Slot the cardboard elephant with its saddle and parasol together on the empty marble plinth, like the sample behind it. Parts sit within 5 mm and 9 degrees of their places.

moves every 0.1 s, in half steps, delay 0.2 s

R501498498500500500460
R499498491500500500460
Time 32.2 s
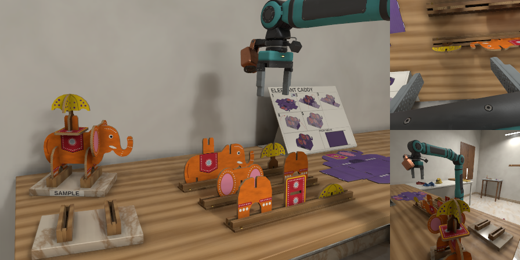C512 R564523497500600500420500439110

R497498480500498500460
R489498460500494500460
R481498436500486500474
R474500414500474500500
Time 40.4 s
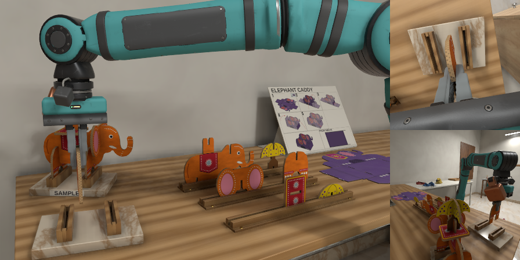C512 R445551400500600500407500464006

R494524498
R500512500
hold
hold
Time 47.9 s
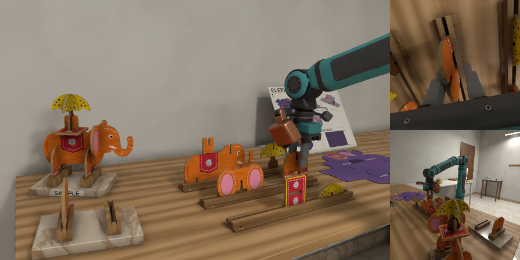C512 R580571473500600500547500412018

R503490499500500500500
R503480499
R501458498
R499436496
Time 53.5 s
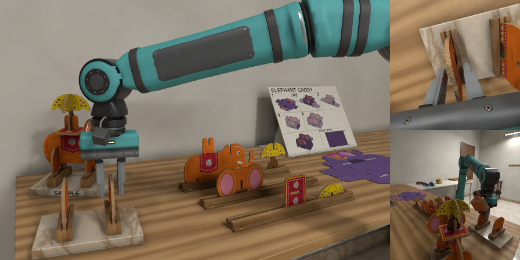C512 R461568406500600500405500469038

R504488499
R503478499
R504452501
R504424501500498500500
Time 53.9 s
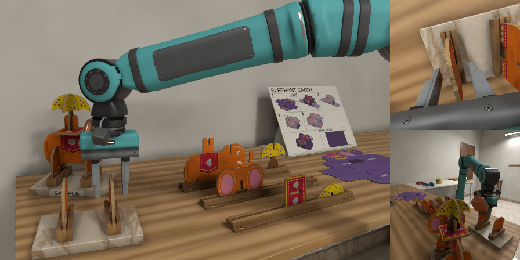C512 R461568406500600500405500469044

R508400507500490500500
R514388514500478500500
R523390525500466500500
R533398539500456500500
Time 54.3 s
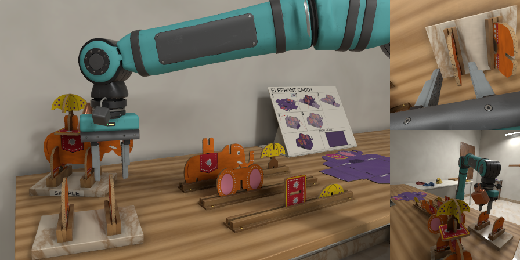C512 R461557406500600500406500467044

R543408552500452500500
R552420561500448500500
R560430568500446500500
R564442576500446500500
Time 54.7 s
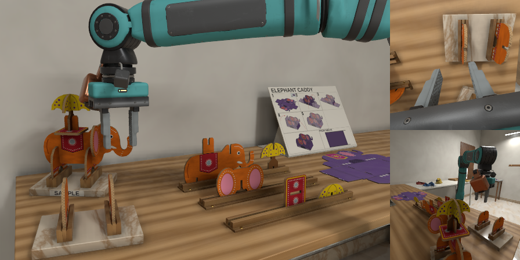C512 R466542412500600500415500447044

R567452579500446500500
R570460585500446500500
R571468585500446500500
R573474586500446500500
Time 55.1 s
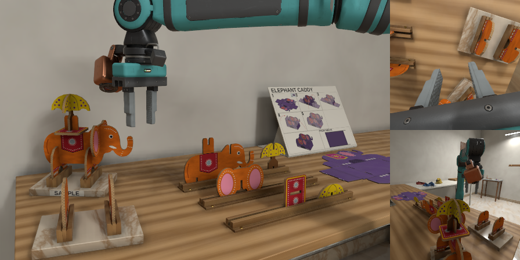C512 R475533423500600500434500425044

R574478588502446501500
R574484588502446501500
R573490588502446501500
R573494588500446500500
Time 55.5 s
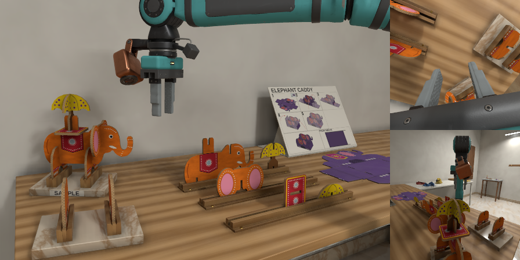C512 R486530437500600500458500409044

R573500588500446500500
R574506588501446498500
R574512588500444500500
R573520586500444500500
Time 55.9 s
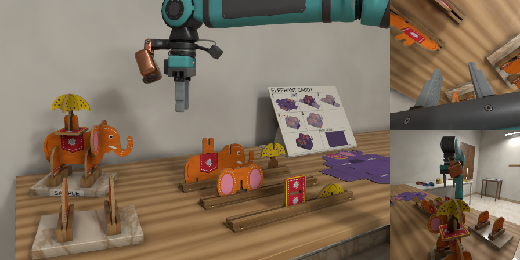C512 R497529450500600500486500401044

R570534583500446500500
R565546579502446501500
R559560568503448499500
R547572557503450499500
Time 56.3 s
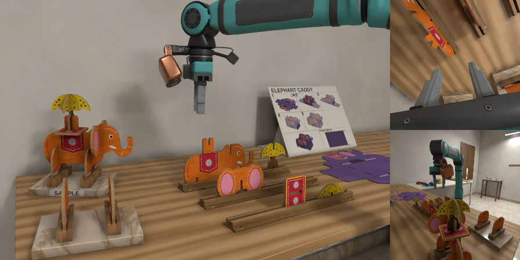C512 R508533463500600500516500401044

R536588541501458498500
R526604528500466500500
R517610517500478500500
R510604508
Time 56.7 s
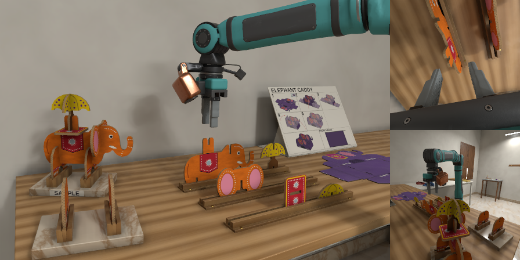C512 R515545472500600500540500408044

R505588504
R502570501500498500500
R503550499
R503534499
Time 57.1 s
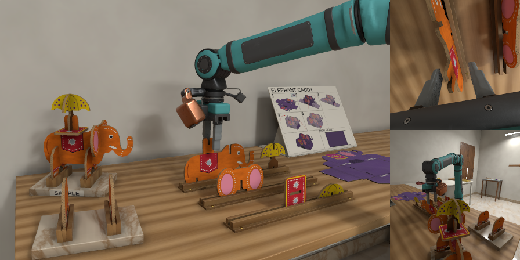C512 R516561474500600500547500412044

R503520499
hold
hold
hold
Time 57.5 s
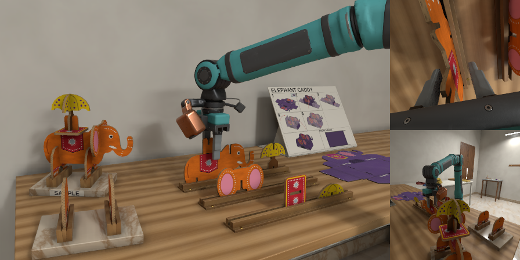C512 R516567474500600500547500412044

R503496499500500500460
R503496499500500500460
R503498499500500500460
hold
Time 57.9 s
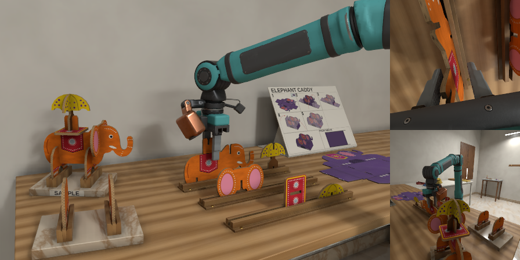C512 R516567474500600500547500412029

hold
R502492501
R503480499
R501460498
R501438498
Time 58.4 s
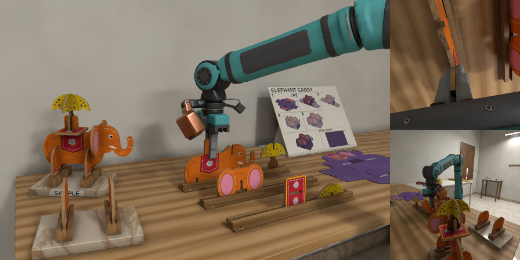C512 R516567474500600500547500412006

R493422489
R482414479500502500500
R464410457500504500500
R446410438500506500500
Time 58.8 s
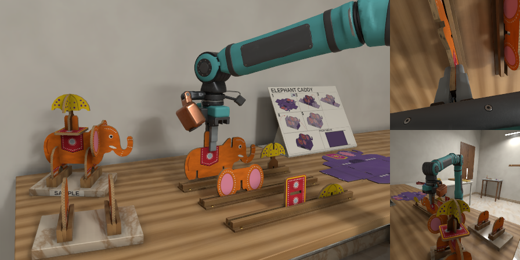C512 R516560474500600500547500412006

R430416417500506500500
R421424408500506500500
R413432399500508500500
R409440397499508502500
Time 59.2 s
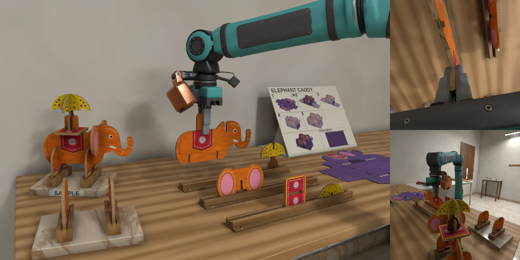C512 R509546466500600500545500411006

R408446395499508502500
R407452392499508502500
R407458392499508502500
R406462390500508500500
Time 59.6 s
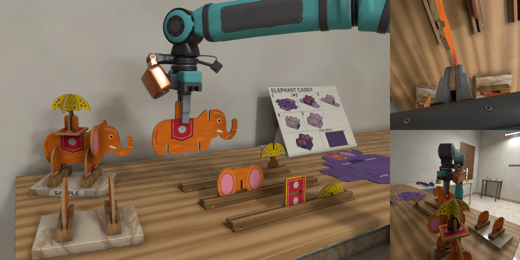C512 R495537451500600501541500409006

R406466390500508500500
R404472389500508500500
R404478389
R404482389497508501500
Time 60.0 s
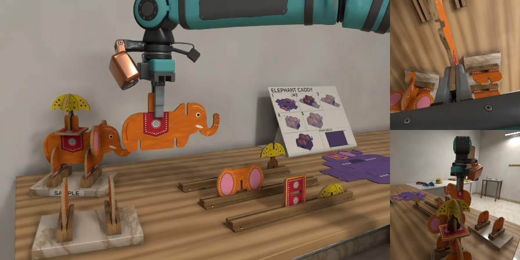C512 R480531434501600501537501407006

R405490391
R410498395497508501500
R421508408
R435516421
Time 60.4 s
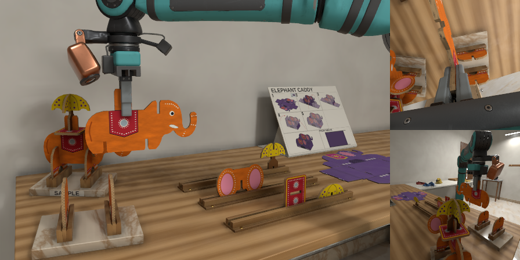C512 R464528417501600501534500406006

R455524443499502502500
R472532465
R488532481
R496528492
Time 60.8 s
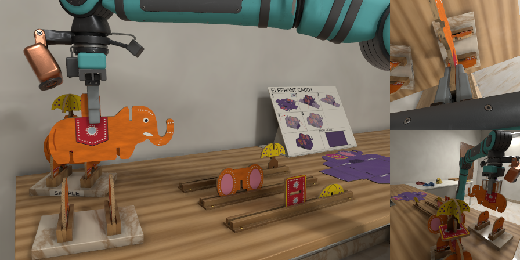C512 R453531404501600500532500405006

R499518497
hold
R502502501
hold
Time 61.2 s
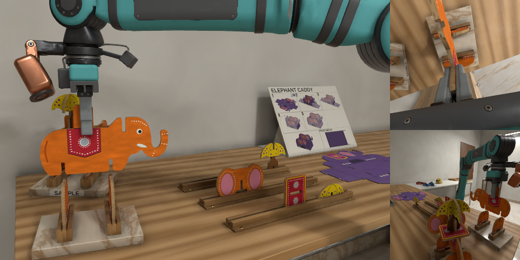C512 R451536402500600500531500405006

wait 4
R504496499
hold
R504494499
hold
hold
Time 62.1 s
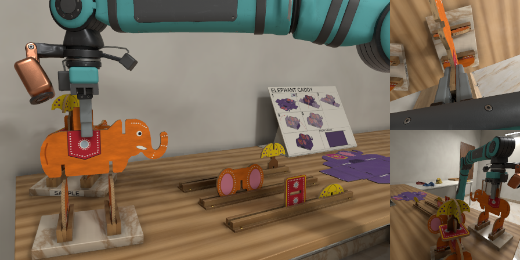C512 R451536402500600500531500405006

hold
R503498499
R503504499
R503512499
R502520501
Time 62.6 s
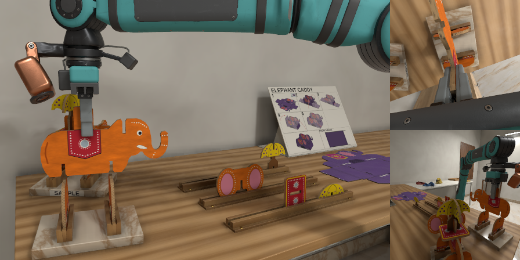C512 R451536402500600500531500405006

R502526501
R502532501
R503536499
R503536499
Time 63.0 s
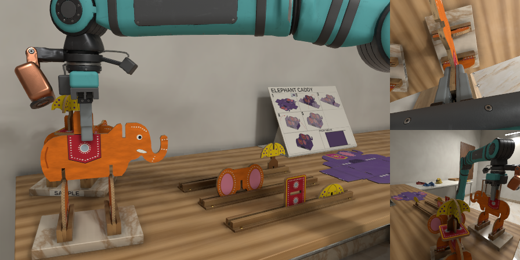C512 R451539402500600500531500405006

R503536499
R503534499
R502532501
R502530501
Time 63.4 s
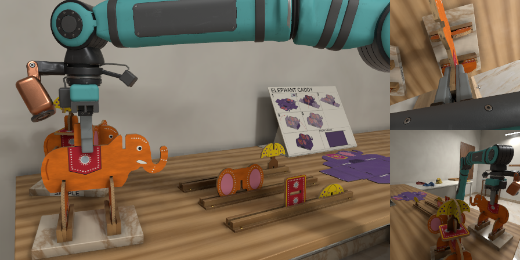C512 R451545402500600500531500405006

R502524501
R503514499
R503506499
hold
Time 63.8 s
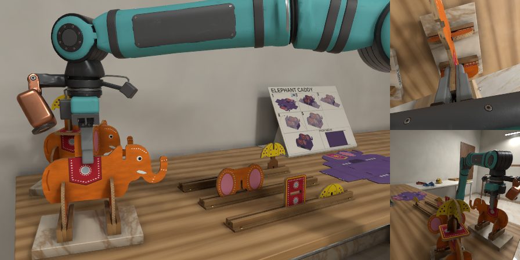C512 R451550402500600500531500405006

hold
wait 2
R502500501500500500538
hold
hold
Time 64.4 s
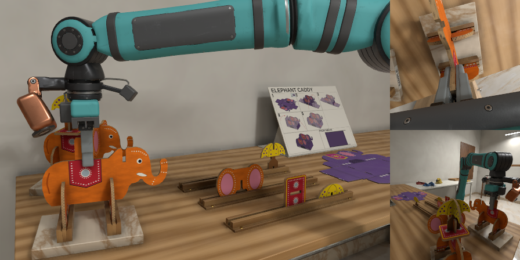C512 R451551402500600500531500405006

R504496499
hold
hold
R503490499
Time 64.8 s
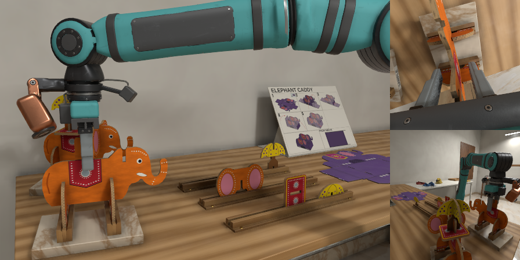C512 R451551402500600500531500405044

R503480499
R503460499
R502434501
R504418501
